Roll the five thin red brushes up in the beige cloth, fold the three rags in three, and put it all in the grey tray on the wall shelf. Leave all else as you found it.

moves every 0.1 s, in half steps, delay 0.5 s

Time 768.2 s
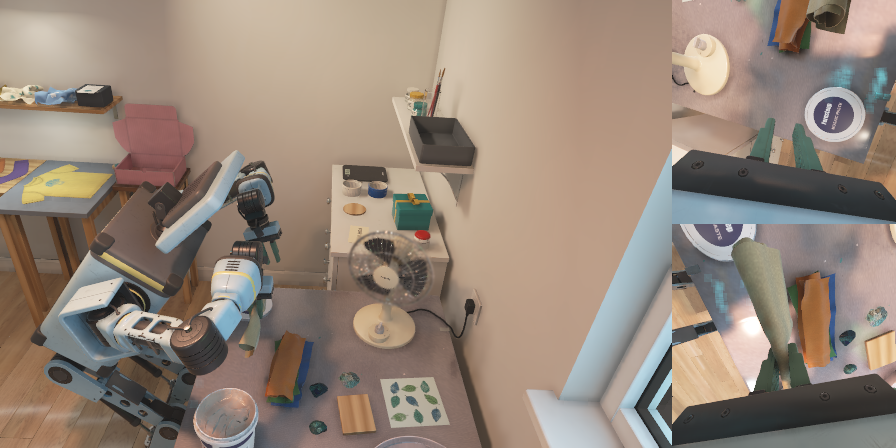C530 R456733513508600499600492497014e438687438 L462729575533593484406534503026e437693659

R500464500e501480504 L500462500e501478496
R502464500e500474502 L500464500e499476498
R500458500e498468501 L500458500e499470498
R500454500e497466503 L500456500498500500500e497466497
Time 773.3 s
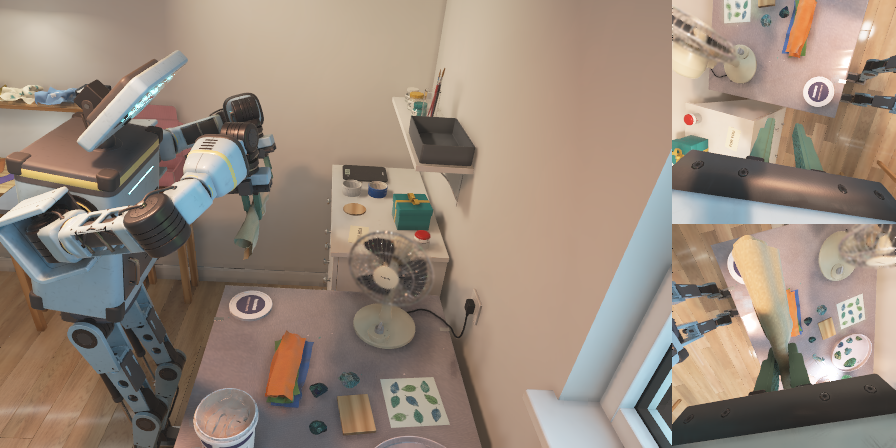C530 R456649519515599499599485497014e421616451 L453660593527595483404528504026e412643668

R495444538499500496500e477452544 L473488543501500504500
R493444537499500496500e480458547 L473488543501500504500
R493442537499500494500e482464547 L473488543
R496452534e483470543 L474492539501500504500
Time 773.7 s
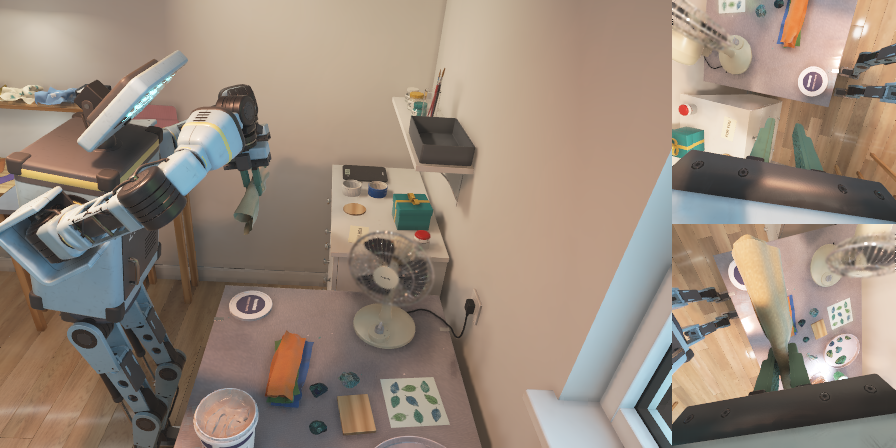C530 R456636525519598500598481497014e418606459 L446657604524596484403525503026e405642674

R499466522501500496500e485478527 L484492523
L494496507
hold
hold
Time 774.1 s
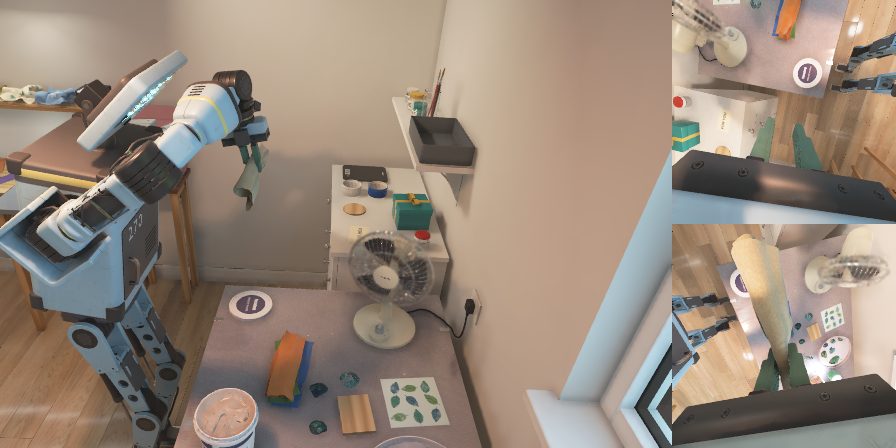C530 R454624533523597499597477497014e414597468 L440654613522596484403523503026e396642679

hold
hold
R497498503 L500498502
R498496501
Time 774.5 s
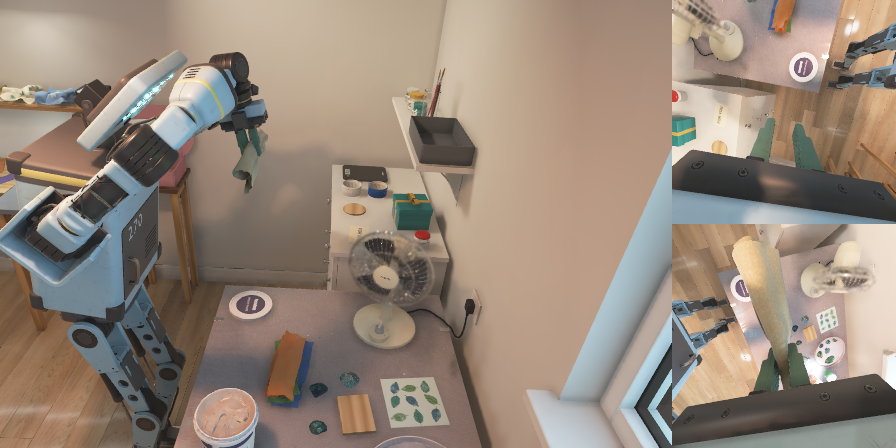C530 R454618537525597499597475497014e412594472 L437653617521597484402522504026e394642681

hold
hold
hold
hold
